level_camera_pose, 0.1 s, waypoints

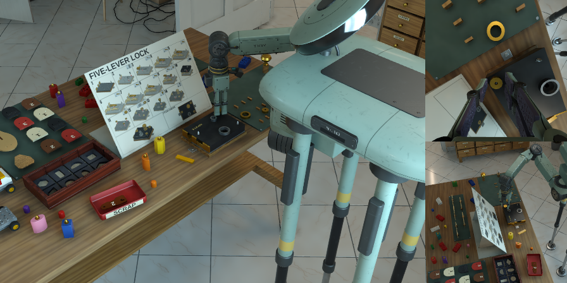R 19 1091 1557, 0 100 0, 27 0 -96, 35. Base. Camera 1960, 0 63 78, 100 0 0
R505773639500600500527500404035 B500500500

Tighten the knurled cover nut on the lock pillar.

R505770639500600500527500404035
